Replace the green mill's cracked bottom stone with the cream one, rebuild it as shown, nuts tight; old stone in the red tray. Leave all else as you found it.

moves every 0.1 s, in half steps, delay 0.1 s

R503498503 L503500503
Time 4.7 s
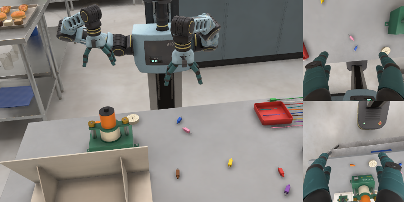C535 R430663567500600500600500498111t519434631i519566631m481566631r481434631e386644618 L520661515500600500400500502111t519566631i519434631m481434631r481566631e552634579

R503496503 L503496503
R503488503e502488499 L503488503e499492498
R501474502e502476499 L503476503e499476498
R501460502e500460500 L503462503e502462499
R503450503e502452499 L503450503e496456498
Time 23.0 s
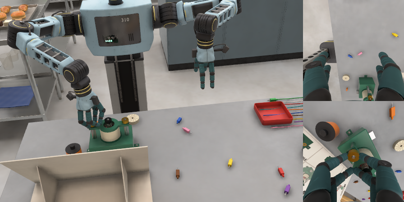C535 R435684482516599494537500593020t518482630i519519630m481505626r481494626e367611532 L542662520500600500508500400111t519566631i519434631m481434631r481566631e577613588

R495498522500352500500t500521491i500468484m500483490r500517490e511526491
R491498521500354500500
R487498519500354500500
R483498517499352498500
R480498514499352498500
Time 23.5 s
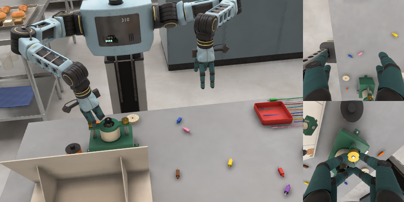C535 R434683487513598512433500575020t518482630i519518630m481505626r481494626e369616530 L542662520500600500508500400111t519566631i519434631m481434631r481566631e577613588

R479498510497352500500
R478498505498354501500e526504491
R477498501500354500500e525498492
R479498497500354500500e517498496
R479498491500352500500e512498498
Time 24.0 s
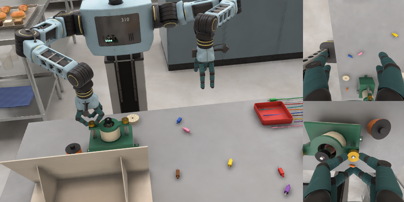C535 R429683488496598517404500474020t518482630i519518630m481505626r481494626e373618528 L542662520500600500508500400111t519566631i519434631m481434631r481566631e577613588

R482498489500352500500e507498499
R487498485500352500500e506492500
R490498482500354500500
R494498481499356498500
R499496483500366500500
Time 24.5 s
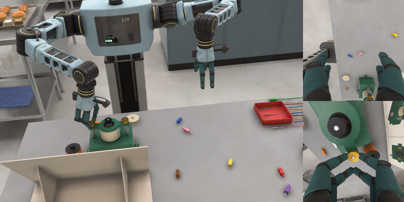C535 R426683484483599502491500400020t518482630i519518630m481505626r481494626e374617528 L541662520500600500508500400111t519566631i519434631m481434631r481566631e577613588

R501498486500384500500
R501498492500424500500
R500498497
hold
R498498501500498500500
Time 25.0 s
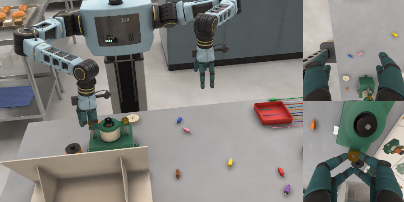C535 R427683482485599493544500410020t519482630i519518630m481505626r481494626e372617529 L541662520500600500508500400111t519566631i519434631m481434631r481566631e577613588

hold
hold
R498498504500506500500t500516494i500475489m500487493r500513493
R498496504500518500500t500506498i500491497m500495498r500504498
R496486508500552500500t500499500i500501500m500501500r500499500
R496478514500588500500t500497500i500503500m500503500r500497500
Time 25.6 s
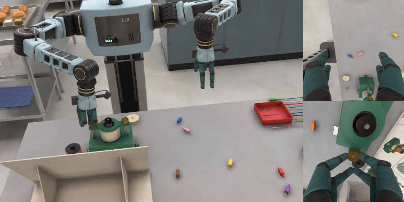C535 R426683482484598494533500406022t518481630i519519631m481506626r481493626e373617529 L541662520500600500508500400111t519566631i519434631m481434631r481566631e577613588

R497478518499620498500t500496500i500504500m500504500r500496500
R500488521500636500500e513496497
R504496520500644500500t500499500m500510502r500491502e513498497
R508498519500646500500t500499500i500502500m500512503r500489503
R510500518500646500500t500499501m500512504r500489504
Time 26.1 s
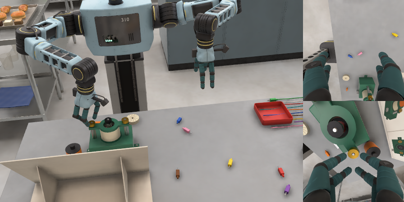C535 R427680486485599509449500414029t518477630i519523631m481513627r481486627e375616528 L542662520500600500508500400111t519566631i519434631m481434631r481566631e577613588

R513498515500646500500m500508503r500492503
R515500511502648499500m500505502r500495502
R518498506502648499500e485498504
R518498500500648500500e484494506
R517498496500646500500m500501500r500499500e481490508
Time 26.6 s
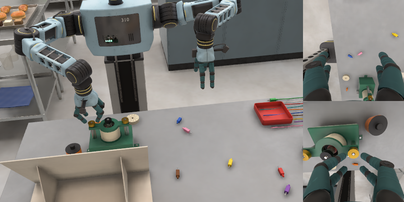C535 R431680488503599517402500519032t518476631i519524631m481524631r481476631e372616529 L541662520500600500508500400111t519566631i519434631m481434631r481566631e577613588

R515500493500646500500e479488510
R512498490502646499500
R510498487500646497500
R507498484500646500500
R503498482500648500500
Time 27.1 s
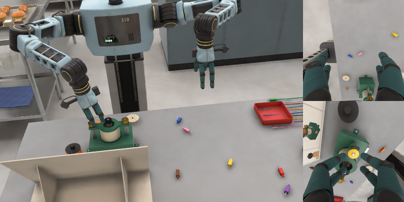C535 R435680485516598506462500592032t518476631i519524631m481524631r481476631e368614531 L541662520500600500508500400111t519566631i519434631m481434631r481566631e577613588

R499498483500648500500
R494498484499648498500
R490500485500646497500e510466505
R486500486500646497500
R482502489502646499500
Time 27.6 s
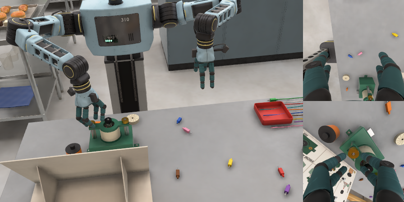C535 R434680481513598488566500575032t518476631i519524631m481524631r481476631e367609533 L541662520500600500508500400111t519566631i519434631m481434631r481566631e577613588

R482510494500640500500
R483518499500626500500
R487516500500586500500
hold
hold
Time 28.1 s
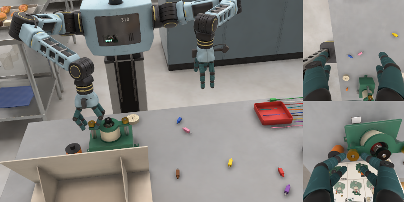C535 R431683479500598483600500496032t518476631i519524631m481524631r481476631e372604532 L542662520500600500508500400111t519566631i519434631m481434631r481566631e577613588

R497500503
hold
Rt500505500i500495500m500494500r500505500
R500500503500498500500i500490500m500490500r500510500
R500498503500496500500t500505500i500494500m500495500r500506500
R500498503500494500500t500501500i500501500m500495500r500505500
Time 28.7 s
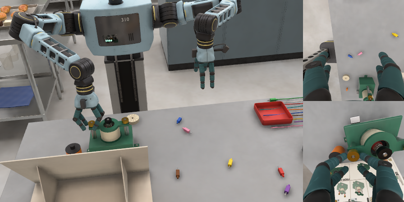C535 R430683479499599483600500494024t518479631i519520631m481518631r481482631e372604532 L541662520500600500508500400111t519566631i519434631m481434631r481566631e577613588

R498498501500492500500t500504499i500495499m500496499r500503499
R498500501500492500500t500510497i500485495m500487495r500512496
R500500503500490500500t500515494i500477490m500481491r500519491
R500500503500486500500
R501498502500478500500t500515494i500476490m500489495r500511495
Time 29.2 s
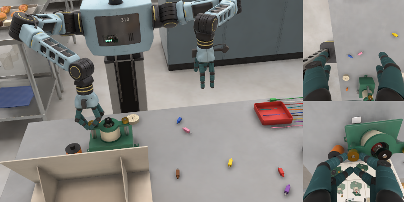C535 R431683479500599483600500501021t518481631i519518631m481506627r481494627e372604532 L541662520500600500508500400111t519566631i519434631m481434631r481566631e577613588

R505498503500450500500t500516494i500476490m500489495r500511495
R510498505500420500500i500475489
R512498508499388498500m500488494r500512494
R513498512499368498500t500516494i500474489e482524500
R511498517499358498500
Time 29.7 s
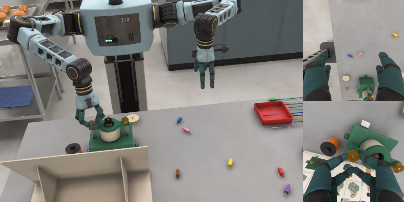C535 R433683480509599485586500551020t519482631i519518631m481505627r481494627e369607532 L541662520500600500508500400111t519566631i519434631m481434631r481566631e577613588

R510498518498354501500
R504498520498352501500
R500498521500352500500
R497498521499352498500
R491498521499352498500
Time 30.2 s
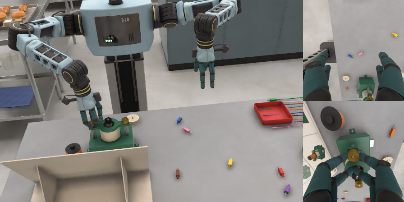C535 R435683484517599501494500600020t519482631i519518631m481505627r481494627e367613531 L542662520500600500508500400111t519566631i519434631m481434631r481566631e577613588

R487498519499354498500
R485498516500354500500e525512489
R482498513500354500500e528506489
R479498510498352501500e528506489
R478498505497352500500e523506491
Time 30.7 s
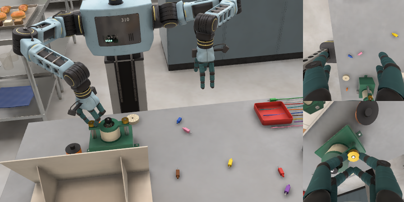C535 R432683488505598517404500529020t519482631i519518631m481505627r481494627e372617529 L542662520500600500508500400111t519566631i519434631m481434631r481566631e577613588

R479498500499352498500e520504493
R479498497500352500500e519500494
R481498493500352500500e517496496
R482498489500354500500
R487498485500354500500
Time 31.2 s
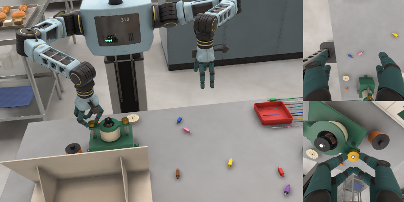C535 R428683487489599513424500435020t519482631i519518631m481505627r481494627e375618528 L541662520500600500508500400111t519566631i519434631m481434631r481566631e577613588

R491498484500354500500
R496498483500354500500
R499498483500366500500
R501498486500384500500
R501498492499422498500
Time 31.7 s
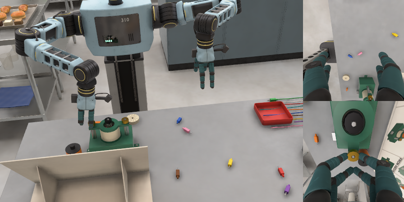C535 R426683482483598495528500404020t519481631i519518631m481505627r481494627e373617528 L541662520500600500508500400111t519566631i519434631m481434631r481566631e577613588

R500498497
hold
R498498501500498500500
hold
Rt500512496i500480492m500491496r500509496
R498498504500506500500t500504499i500493498m500497499r500503499
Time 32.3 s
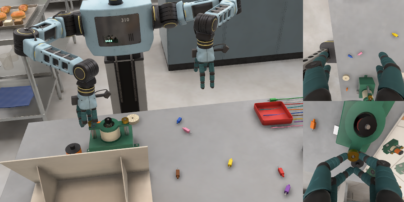C535 R427683482485599492544500410020t519481631i519518631m481505627r481494627e372617529 L541662520500600500508500400111t519566631i519434631m481434631r481566631e577613588

R498496504500518500500t500499500i500501500m500501500r500499500
R496488508500552500500t500497500i500503500m500503500r500497500e512490498
R496480514500588500500t500495500i500505500m500505500r500495500
R497480518500620500500t500494500i500506500m500513502r500488502
R500488521500636500500i500504500m500514503r500487503
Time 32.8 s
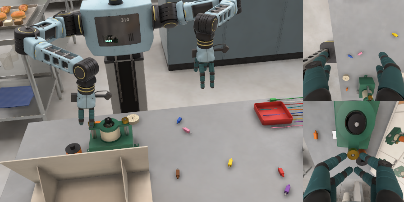C535 R426681483483599498510500401030t519476631i519522632m481509628r481490628e373616529 L541662520500600500508500400111t519566631i519434631m481434631r481566631e577613588

R503496521500644500500t499500500i500501500m500512503r500489503
R507498520500646500500t500502500
R510498518502646499500m500504501r500496501e500500500
R514498514500646500500
R516498510500646500500
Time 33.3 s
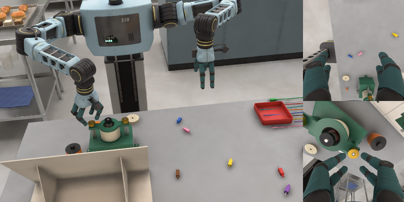C535 R428680487491599514417500444033t519475631i519525632m481523631r481477631e375617528 L541662520500600500508500400111t519566631i519434631m481434631r481566631e577613588

R518500506500648500500m500501500
R517500501500648500500
R517500496500648500500
R515498493499646498500e481486508
R512498490499646498500
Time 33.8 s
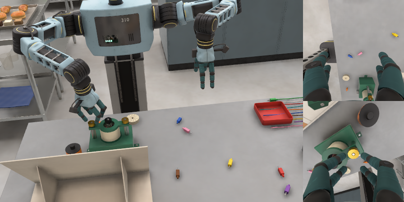C535 R433680487510599514419500559033t519476631i519525632m481524631r481476631e370616530 L541662520500600500508500400111t519566631i519434631m481434631r481566631e577613588

R510498487500646497500
R507498486502646499500
R503498482502646499500
R499498483500648500500
R493498482499648498500e504464507
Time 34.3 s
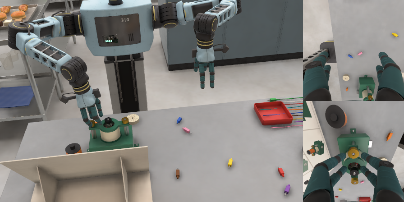C535 R435680483517599499505500600033t519476631i519525632m481524631r481476631e367612532 L541662520500600500508500400111t519566631i519434631m481434631r481566631e577613588

R490498485499646498500e510464505
R487500488500646500500e518466503
R484502490500646500500e524470501
R482512494500640500500e530476498
R482518497499626498500e530482495
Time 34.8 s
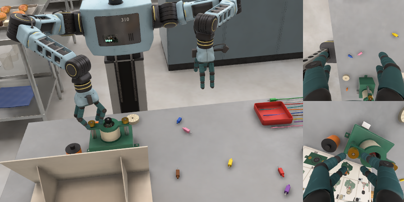C535 R432681479505599484595500531033t519476631i519525632m481524631r481476631e370604533 L541662520500600500508500400111t519566631i519434631m481434631r481566631e577613588

R487516500499586498500
hold
R494502502500514500500
R497500503
hold
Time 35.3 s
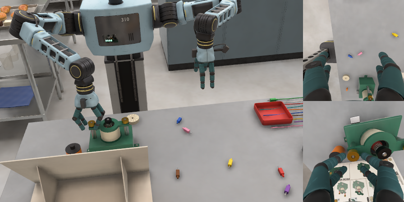C535 R430683479499598483600500493033t519476631i519525632m481524631r481476631e373602532 L541662520500600500508500400111t519566631i519434631m481434631r481566631e577612588

Rt500506500i500494499m500494500r500505500
R498498501500496500500t500510500m500490500
R498498501500494500500t500505500i500494500m500495500r500505500
R498498501500494500500t500499500i500495500m500495500r500505500
R501500502500494500500t500499499i500500499m500496500r500505500
R500500503500492500500t500506498i500494498m500494498r500505498
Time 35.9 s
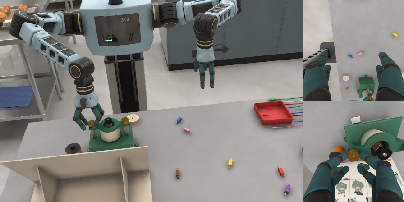C535 R430683479499598483600500496024t519480632i519520632m481517631r481482631e373603532 L541662520500600500508500400111t519566631i519434631m481434631r481566631e577612588

R500500503500490500500t500514496i500485495m500487495r500513495
R500498503500486500500t500519493i500477490m500480490r500520490
R501498502500478500500i500476489m500483491r500518491
R507498502500450500500r500511494
R511498507500418500500m500489494
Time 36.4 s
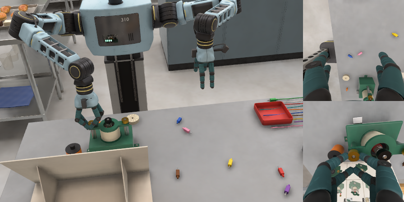C535 R431683479501599483600500504020t519483631i519519631m481505627r481494627e372603532 L541662520500600500508500400111t519566631i519434631m481434631r481566631e577612588

R513498510499388498500
R513498512499368498500
R513498515500358500500
R511498519500354500500
R507498520500354500500
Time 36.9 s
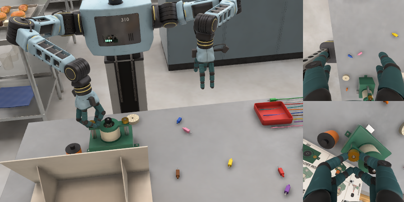C535 R434683481513599489566500576020t519482631i519519631m481505627r481494627e368609532 L541662520500600500508500400111t519566631i519434631m481434631r481566631e577613588

R501498523500354500500e506524492
R497498524500352500500
R493498522500352500500
R488498520500352500500
R484498519500354500500
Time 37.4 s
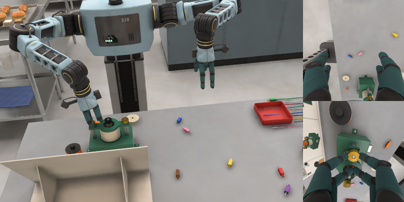C535 R435683485515599507462500592020t519482631i519519631m481505627r481494627e368614531 L542662520500600500508500400111t519566631i519434631m481434631r481566631e577613588

R482498516500354500500
R479498510500354500500
R478498505500352500500e525504492
R477498501500352500500e523498493
R478498495500352500500
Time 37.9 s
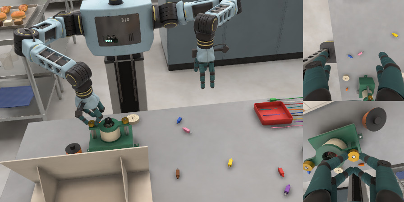C535 R431683488501599517400500507020t519483631i519519631m481505627r481494627e373618529 L542662520500600500508500400111t519566631i519434631m481434631r481566631e577613588

R481498493500354500500
R482498489500354500500
R486498486500354500500
R490498482500352500500
R494498481500354500500e493494504
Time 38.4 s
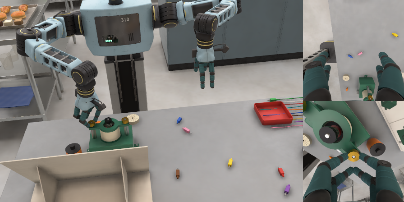C535 R427683486484599507459500409020t519482631i519519631m481505627r481494627e375617528 L541662520500600500508500400111t519566631i519434631m481434631r481566631e577613588

R499498483500366500500e493490504
R501498486500384500500
R502498490500424500500
R502498496500462500500
R500498500
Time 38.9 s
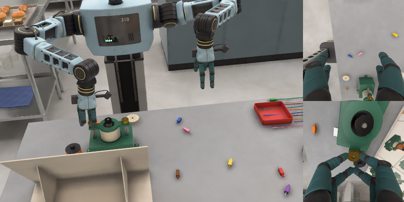C535 R426683482484599494539500408020t519482631i519519631m481505627r481494627e373616529 L541662520500600500508500400111t519566631i519434631m481434631r481566631e577613588

hold
hold
R498498501499506498500t500512496i500481493m500492496r500508496
R498496504499518498500t500504499i500494498m500497499r500503499
R496488508500554500500t500499500i500501500m500501500r500499500
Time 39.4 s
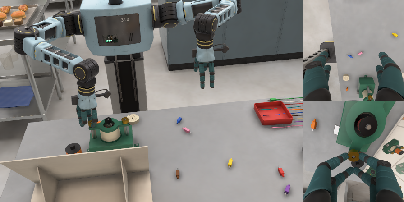C535 R427683482484598493543500410020t519482631i519519631m481505627r481493627e373616529 L541662520500600500508500400111t519566631i519434631m481434631r481566631e577613588

R496480514500590500500t500497500i500503500m500503500r500497500
R497480518500622500500t500496500i500505500m500505500r500495500
R500486521500636500500t500494499i500507500m500513502r500489502
R504494523500644500500t500497500i500503500m500514503r500488503
R507498520500646500500m500512503r500489503e506504498
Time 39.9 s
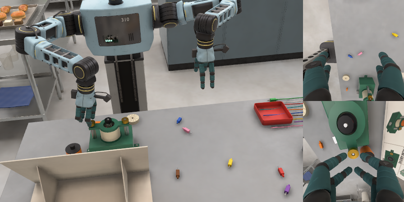C535 R427680485484599505469500405033t519476631i519525631m481514628r481485628e375616528 L542662520500600500508500400111t519566631i519434631m481434631r481566631e577613588

R511500517500648500500r500493502
R513500512500646500500m500504501r500496501
R516500510500646500500e490500503
R518498506500646500500r500498500e487492506
R518498500500648500500
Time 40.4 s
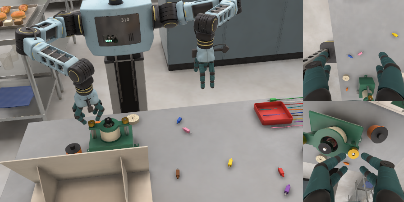C535 R430680488495598517403500474033t519475631i519525631m481523631r481477631e374616528 L542662520500600500508500400111t519566631i519434631m481434631r481566631e577613588

R516498497499648498500m500501500
R515498493499646498500
R512498490500646497500
R510500487502646499500
R507498484502648499500e488476510
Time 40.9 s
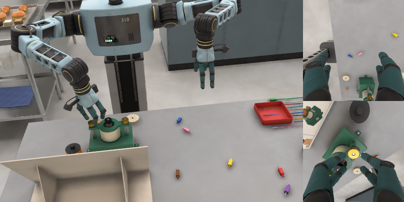C535 R434680486513599511434500575033t519476631i519525631m481524631r481475631e369614530 L541662520500600500508500400111t519566631i519434631m481434631r481566631e577613588

R503498482500648500500
R499498483500646500500
R494498484500646500500
R488498486499646498500
R486500486499648498500
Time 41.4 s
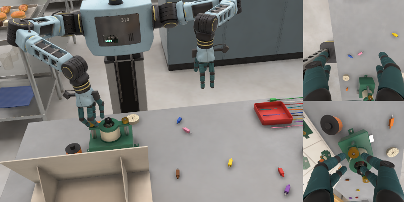C535 R435680481515599492548500588033t519476631i519525631m481524631r481475631e368607533 L541662520500600500508500400111t519566631i519434631m481434631r481566631e577613588

R482502489499646498500e525466502
R482512494502640499500
R483518499500624500500
R487516500500586500500
hold
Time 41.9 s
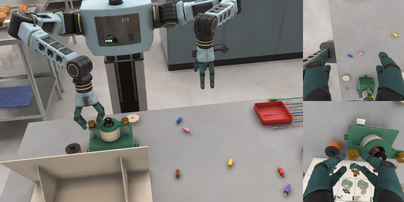C535 R431682479501599483600500505033t519476631i519525631m481524631r481475631e373602533 L542662520500600500508500400111t519566631i519434631m481434631r481566631e577613588

hold
hold
hold
R498500501500498500500t500506500i500494500m500495500r500505500
R498500501500496500500t500502500i500498500m500498500r500502500
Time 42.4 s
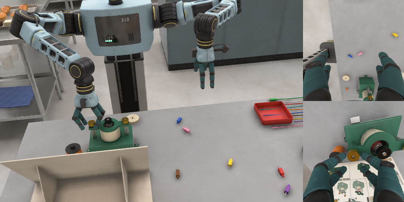C535 R430683479499599483600500493032t519476631i519525631m481524631r481475631e373602532 L541662520500600500508500400111t519566631i519434631m481434631r481566631e577613588

R498500501500494500500t500507498i500490498m500490498r500510498
R500498503499492498500t500501500i500495500m500496500r500504500
R500498503499492498500i500501500r500504500
R500498503500490500500t500499500m500498501r500503501
R500498503500486500500m500497501
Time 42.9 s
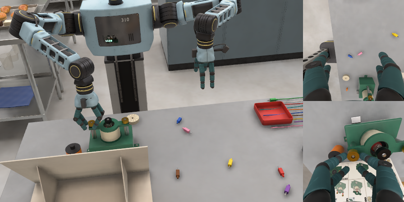C535 R431683479500598483600500499026t519479631i519521631m481517631r481483631e373602533 L541662520500600500508500400111t519566631i519434631m481434631r481566631e577613588

R501500502500478500500t500502500i500497500m500499500r500501500
R505500503500450500500t500509497i500487496m500491496r500509496
R510500505500418500500t500515495i500479492m500482492r500518492
R512498508500388500500t500516494i500477490m500480490r500520490
R513498512500368500500m500487493r500513493
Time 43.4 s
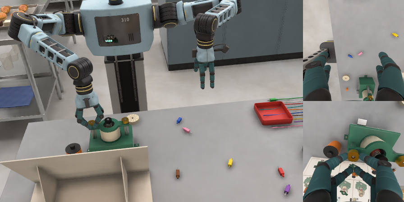C535 R433683480507599485591500542020t519482630i519518630m481506627r481494627e370605532 L541662520500600500508500400111t519566631i519434631m481434631r481566631e577613588

R513498515500358500500t500516494i500477490m500488494r500512494e485528497
R510498518499354498500
R507498520499354498500
R501498523499354498500
R497498521500352500500
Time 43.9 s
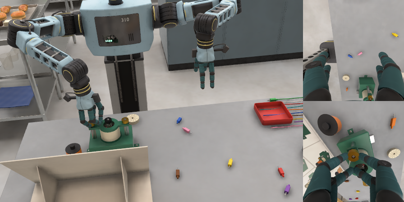C535 R435683483517598497517500599020t519482630i519518630m481506627r481495627e367611532 L541662520500600500508500400111t519566631i519434631m481434631r481566631e577613588

R493498522500352500500
R488498520500352500500
R485498516499352498500e521514490
R482498513499352498500e523510491
R479498510500354500500e526506491
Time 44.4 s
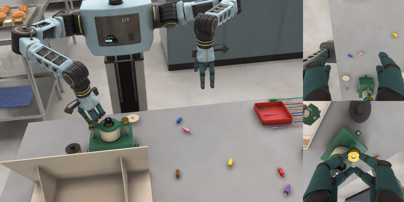C535 R433683487509598515413500549020t519482630i519518630m481506627r481495627e371616529 L542662520500600500508500400111t519566631i519434631m481434631r481566631e577613588

R478498505500354500500e525504492
R477498501498354501500
R479498497500352500500
R481498493500352500500
R482498489500352500500
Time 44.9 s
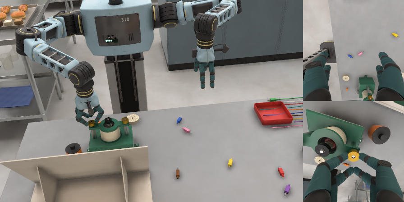C535 R429682488492598515411500454020t519482630i519518630m481506627r481495627e374617528 L542662520500600500508500400111t519566631i519434631m481434631r481566631e577613588

R486498486499354498500
R490496485500354500500e497492503
R494496484500356500500e493492504
R499496483498366501500e493492504
R501496486500384500500
